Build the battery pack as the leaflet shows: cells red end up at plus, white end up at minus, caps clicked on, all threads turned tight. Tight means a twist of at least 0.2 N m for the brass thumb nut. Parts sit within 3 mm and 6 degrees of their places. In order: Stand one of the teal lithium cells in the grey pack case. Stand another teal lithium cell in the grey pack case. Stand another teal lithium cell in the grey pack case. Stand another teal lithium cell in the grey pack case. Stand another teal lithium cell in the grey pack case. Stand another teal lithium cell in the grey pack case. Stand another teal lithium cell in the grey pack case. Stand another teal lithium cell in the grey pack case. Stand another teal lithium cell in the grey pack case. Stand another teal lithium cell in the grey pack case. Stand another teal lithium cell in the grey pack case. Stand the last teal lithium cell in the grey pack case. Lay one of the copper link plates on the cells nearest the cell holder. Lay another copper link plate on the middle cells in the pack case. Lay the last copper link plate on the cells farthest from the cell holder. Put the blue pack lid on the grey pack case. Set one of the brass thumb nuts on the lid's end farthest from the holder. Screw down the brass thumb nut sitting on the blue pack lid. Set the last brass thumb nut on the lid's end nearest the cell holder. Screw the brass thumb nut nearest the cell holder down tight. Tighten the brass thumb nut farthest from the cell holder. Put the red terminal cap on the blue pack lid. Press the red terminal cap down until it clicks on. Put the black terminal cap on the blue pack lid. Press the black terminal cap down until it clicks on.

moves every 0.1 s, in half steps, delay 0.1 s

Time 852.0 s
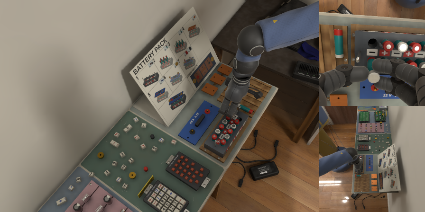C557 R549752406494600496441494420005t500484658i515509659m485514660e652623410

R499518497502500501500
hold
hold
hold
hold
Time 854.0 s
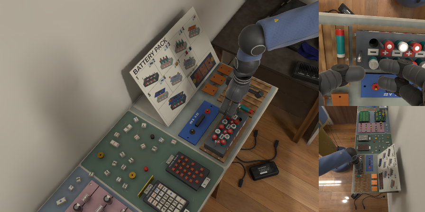C557 R552747407494600498441495420020t500478658i515520660m485520660e658620409

R592482521502500494500e576484486
R604504523502500494500e583498484
R605526521502500494500e576512485
R589552516502500494500e562528489
R563574512e535542495
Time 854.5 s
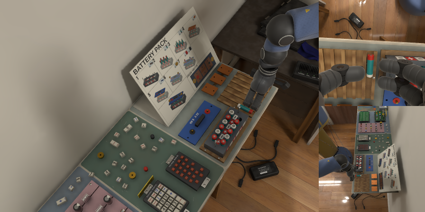C557 R575747412498600499441498419020t500478658i515520660m485520660e675618405

R537580508501500496500
R518568504
R502548501
R493530502
R482512509
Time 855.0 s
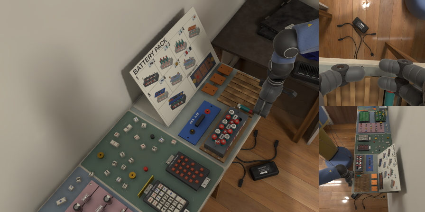C557 R585767415500600499441500419020t500478658i515520660m485520660e678629406

R471502518
R458498526e461500511
R452498533
R449498534
R452498533
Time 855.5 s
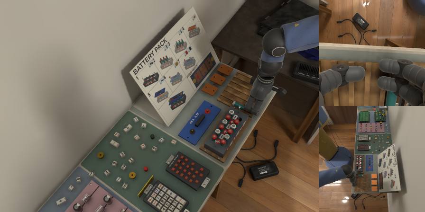C557 R575768422500600499441499419020t500478658i515520660m485520660e667630408

R457496528
R468496521502500501500
R480496510
R492496504
hold
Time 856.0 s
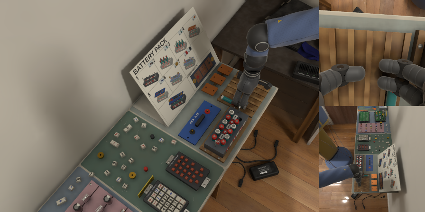C557 R566768428500600499441500419020t500478658i515520660m485520660e659631409

R499498497
hold
hold
hold
R502474494e503482499
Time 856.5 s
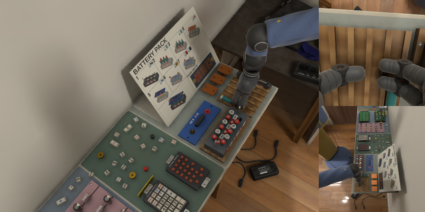C557 R566768429500600500441500419020t500478658i515520660m485520660e659631409

R500450494
R488424498497500501500
R473416500492500504500
R443436507487500508500
R425472510484500512500
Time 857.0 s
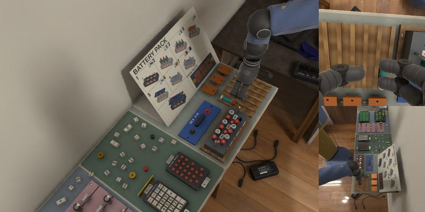C557 R560752429496600495441493420020t500478658i515520660m485520660e659623409

R432510510486500510500e458526507
R452538506489500507500e462534507
R472542502494502506500
R490532497
R499514497
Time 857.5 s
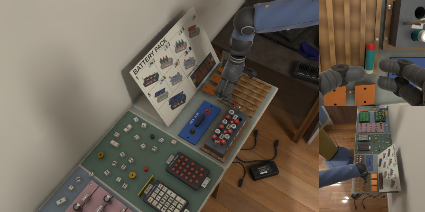C557 R548759430490598486441483421020t500478658i515520660m485520660e651629410

hold
hold
hold
R494520498
R491538501
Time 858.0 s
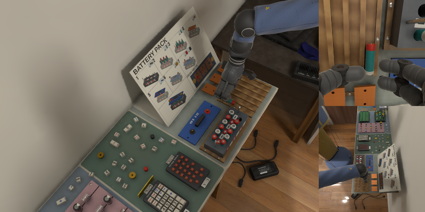C557 R548761430489598486441482421020t500478658i515520660m485520660e651632410

R494540500
R496526501
R499514497
hold
hold
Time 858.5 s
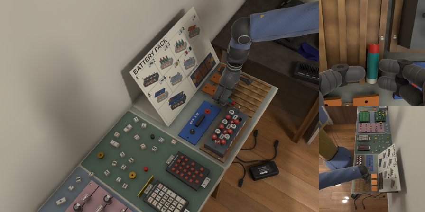C557 R547769431490598486441482421020t500478658i515520660m485520660e649636410

Rt500504500i500496500m500496500
Rt500505500i500495500m500495500
hold
Rt500503500i500495500m500495500
Rt500498500i500500501m500500501
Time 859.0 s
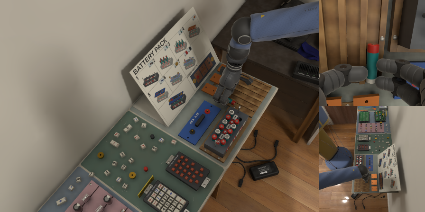C557 R547769431489598486441482421012t500482658i515516660m485516660e649636410

Rt500501499i500499499m500499499
Rt500503498i500497498m500497498
Rt500502499i500498499m500498499
Rt500503499i500497499m500497499
Rt500504498
R499496497i500496499
R499494497t500505497i500496498m500496498
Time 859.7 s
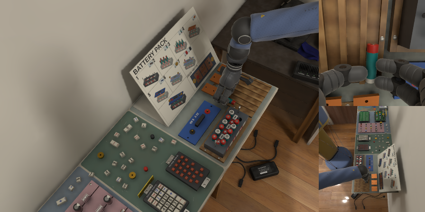C557 R547768431489598486441483421011t500482658i515515660m485515660e649636410

R499488497t500506497i500495498
R501466496m500495498
R506446496503500503500e523468499
R518442489510498516500
R532448485515496526500
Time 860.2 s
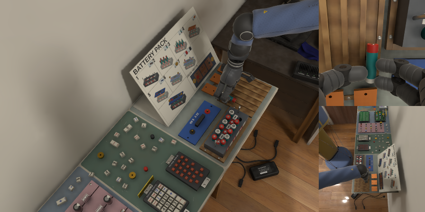C557 R548762431488598487441483421011t500482659i515515660m485515660e652632410

R545460483519496531500e643490474
R548470482520496536500e648502463
R544474481522496536500
R543478478521496538500
R541478477523496539500
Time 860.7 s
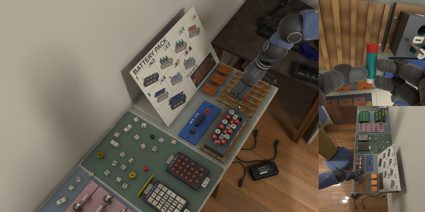C557 R558752427461592504449482416011t500482659i515515660m485515660e689630402

R540480475525496541500
R533482469527494546500
R527486462530494550500e624562414
R518490457530494550500e596562424
R508494456530494550500e568566438
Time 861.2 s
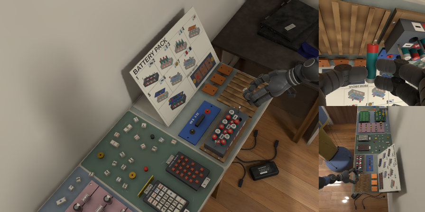C557 R566746419425563522461486409011t500482659i515515660m485515660e729646379

R498500453530496550500e539572456
R490504453530496550500
R486506451529494547500
R485508455526496542500
R486508460524496537500
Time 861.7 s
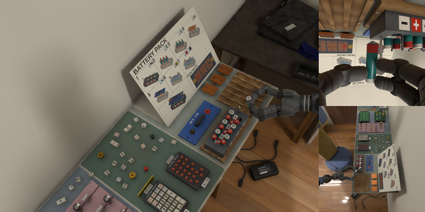C557 R564745408406520528470495405011t500482659i515515660m485515660e732666373

R486512470516498528500
R488514479511498518500
hold
Rt500507496
hold
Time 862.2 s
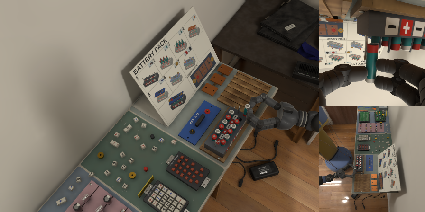C557 R562746403404500528472500404011t500482659i515515660m485515660e728676374

hold
R497504497
R497510495
R499510496
R499506497
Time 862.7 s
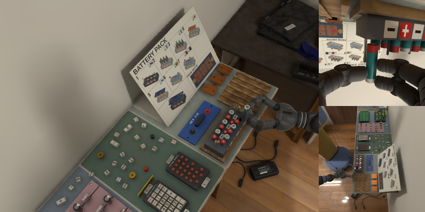C557 R562748402404500528472500404011t500482659i515515660m485515660e727677374

hold
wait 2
Rt500504498i500497499m500498499
R499498497t500499500i500499500m500499500
Rt500498500i500502500m500502500
Rt500497500i500503500m500503500
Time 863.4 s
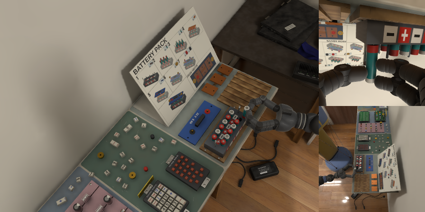C557 R561749402404500528472500404012t500481659i515515660m485515660e726678374

Rt500495500i500506500m500506500
Ri500506500m500506500
hold
hold
hold
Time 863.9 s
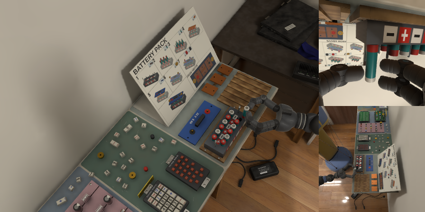C557 R561749402404500528472500404023t500476659i515522660m485522660e726678374

hold
R504494495497500495500
R511490493494502487500e520466496
R514486494488504477500e532446493
R513484494481506462500e540422492
R508482494475508454500
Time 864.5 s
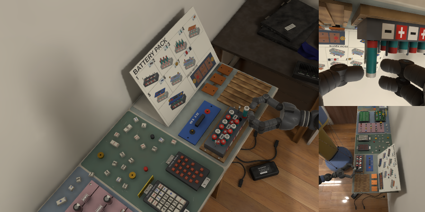C557 R564748402407519530469496405024t500476659i515522660m485522660e732667373

R501480496473506454500
R499482497475506454500
R498482499475506454500
R494484500475506454500
R491484503475506452500e429422565
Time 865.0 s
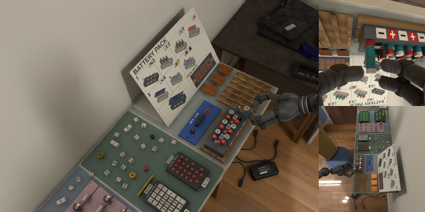C557 R565745401425561526460490409024t500476659i515522660m485522660e730649379

R489488503475506452500e404418576
R486490504474506450500
R486492506472508449500e366432579
R486494506472508449500
R486502504472508449500
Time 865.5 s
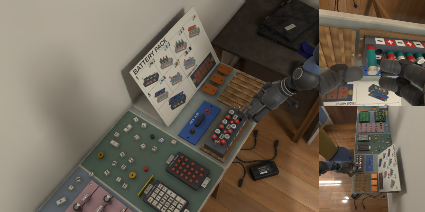C557 R564745403460591512449489415024t500476659i515522660m485522660e700630398

R484504503476508450500
R487508502477508455500
R488512498481506462500
R492516498489504475500
R495516496495502488500
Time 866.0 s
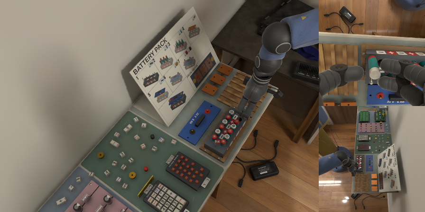C557 R563748404494600496441494420024t500476659i515522660m485522660e668622407

R497508495497500495500
hold
hold
hold
Rt500504500i500497500m500497500
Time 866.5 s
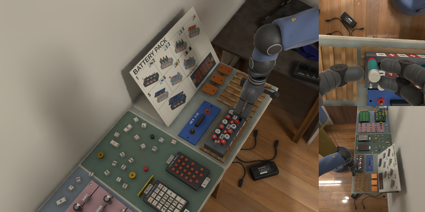C557 R562749403497600495441494420024t500476659i515522660m485522660e665622408

Rt500507500i500494500m500495500
Rm500495500
Ri500494500m500495500
Rt500502500i500494500m500495500
Rt500503500i500494500m500495500
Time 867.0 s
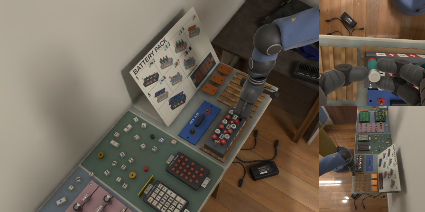C557 R562749403497600495441494420010t500483659i515514661m485516660e665623408

Rt500498500i500494500m500499500
Rt500500499i500499499m500499499
Rt500502498i500499498m500497498
Rt500505497i500499498
Rt500504498
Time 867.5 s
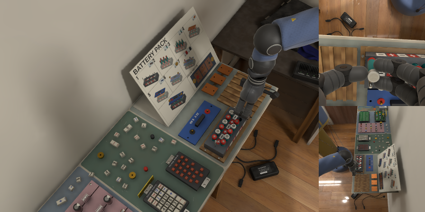C557 R562749403497600495441494420007t500483658i515512660m485514660e665623408

Rt500504499i500497499m500497499
R499496497m500496499
hold
R499492497t500504498i500496498m500495498
R499472497e507484498
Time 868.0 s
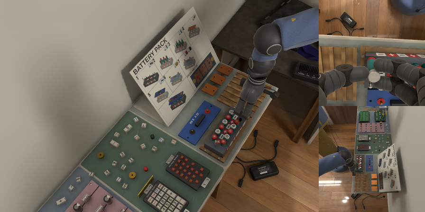C557 R562749403497600495441494420006t500484658i515511660m485513660e665622408

R499446497t500505498e512468495
R488438492499500502500e506470496
R475448486497500503500e492478498
R475490488t500505497i500496498m500494497
R482536492497500501500
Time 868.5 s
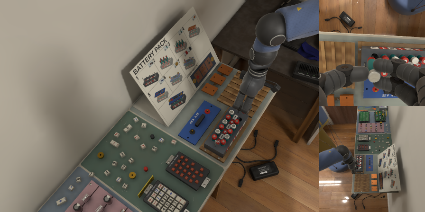C557 R559738402495600494441492420005t500484658i515511660m485513660e664616407

R489552494
R497540497
R501522496500500500500
hold
hold
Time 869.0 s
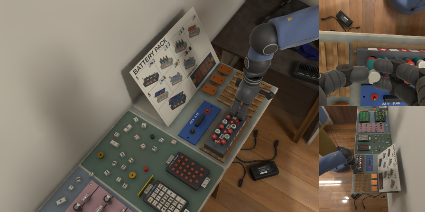C557 R558748401495600493441491420005t500485658i515511660m485513660e662622408

hold
R496502494506500502500
R492506491510500501500
R494506494
R497506497
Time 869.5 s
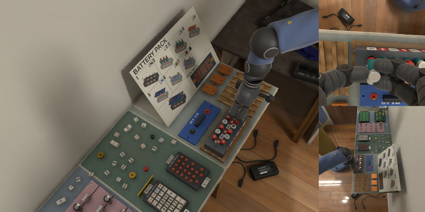C557 R557749401494600497441494419005t500485658i515511660m485513660e661623409

R499506497
R501508498
R501522498
R501536496e493522502
R499530497
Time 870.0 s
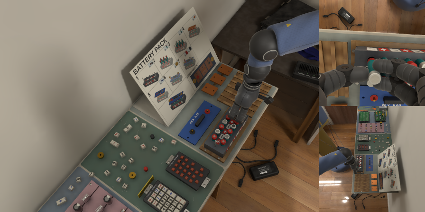C557 R557753400494600497441494419004t500484657i515510658m485511658e660625409

R499518497
R499512497
hold
R499508497
R499498497
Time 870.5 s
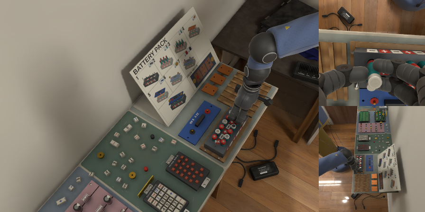C557 R557753400494600497441494419004t500484657i515510658m485511658e660625409

R499490497
R499488497
hold
hold
hold
